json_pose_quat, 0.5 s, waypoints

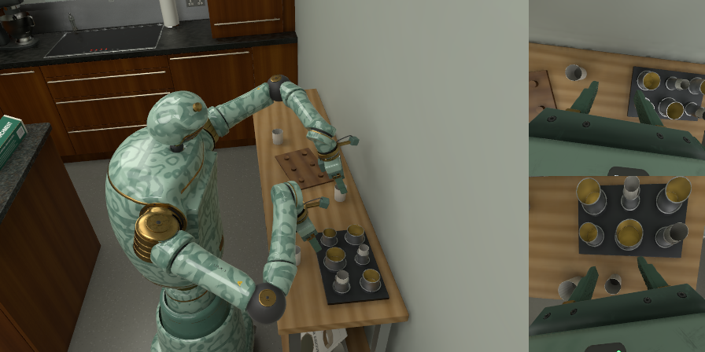R 452 -48 117, 33 16 -93, 42 -91 -1, 70. L 549 156 170, 35 2 -94, 7 -100 0, 64. Base. Camera 453 -898 1028, -12 78 -62, 99 10 -6
{"right": {"position": [0.452, -0.048, 0.117], "rotation": [0.042, -0.960, -0.208, -0.182], "gripper": 0.070}, "left": {"position": [0.549, 0.156, 0.170], "rotation": [0.005, -0.983, -0.034, -0.179], "gripper": 0.064}, "base": [0.000, 0.000, 0.000]}

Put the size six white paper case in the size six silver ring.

{"right": {"position": [0.360, 0.054, 0.095], "rotation": [0.051, -0.950, -0.253, -0.178]}, "left": {"position": [0.471, 0.335, 0.170], "rotation": [0.015, -0.981, -0.085, -0.176]}}
